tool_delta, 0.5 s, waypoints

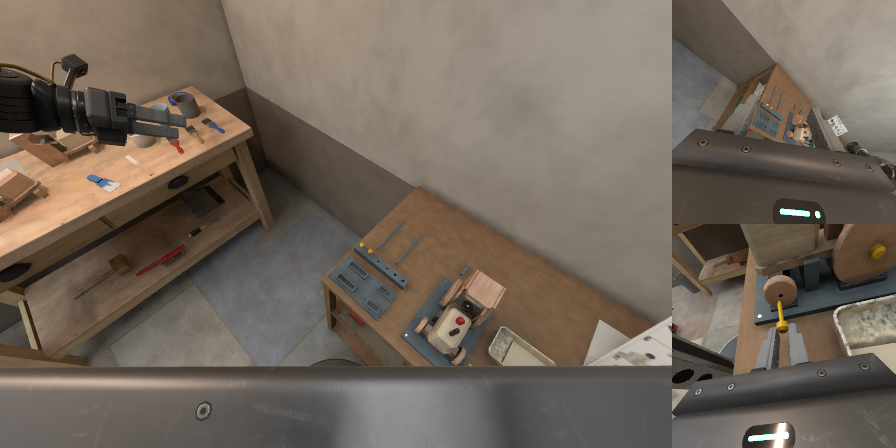R 416 796 36, -65 49 58, 68 2 74, 14. L -317 287 434, 75 50 44, 66 -61 -43, 70. Base. Head 0 55. Camera 1622, 0 82 57, 100 0 0

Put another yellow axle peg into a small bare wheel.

R501500518497499499493 L500499500 B500500500
